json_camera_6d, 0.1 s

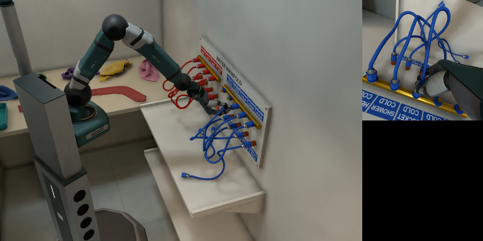R 206 -55 1652, 100 7 0, -5 71 70, 3, tips 18 37 125, 26 48 121, 4 62 124. Base. Camera 2046, 0 -81 -59
{"arm": {"position": [0.206, -0.055, 1.652], "rotation": [-0.053, 0.700, -0.712, -0.052, 0.710, 0.702], "gripper": 0.003, "thumb": [0.018, 0.037, 0.125], "index": [0.026, 0.048, 0.121], "middle": [0.004, 0.062, 0.124]}, "base": [0.000, 0.000, 0.000]}

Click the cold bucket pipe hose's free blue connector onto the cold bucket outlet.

{"arm": {"position": [0.218, -0.057, 1.654], "rotation": [-0.053, 0.699, -0.714, -0.048, 0.712, 0.701], "gripper": 0.000, "thumb": [0.016, 0.072, 0.109], "index": [0.018, 0.035, 0.114], "middle": [0.005, 0.041, 0.114]}, "base": [0.000, 0.000, 0.000]}
